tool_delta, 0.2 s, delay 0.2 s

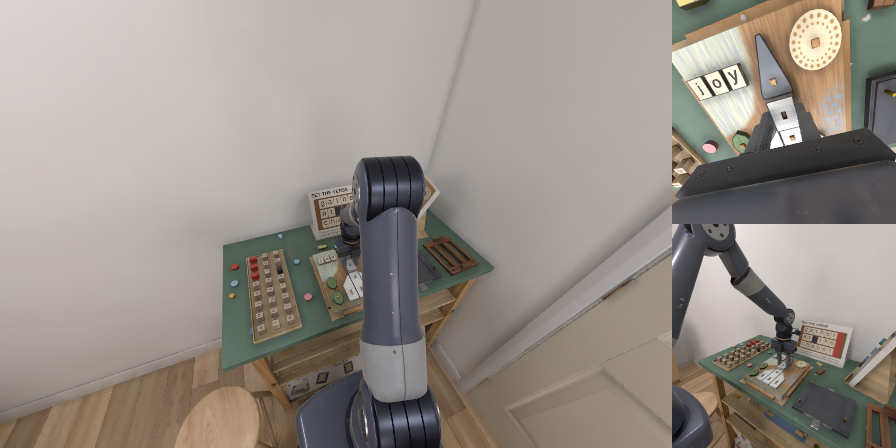R 52 648 530, 1 100 -2, 94 0 35, 35. Base. Camera 702, 0 65 76, 100 0 0

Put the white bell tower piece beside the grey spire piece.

R500499509500500500465 B500500500
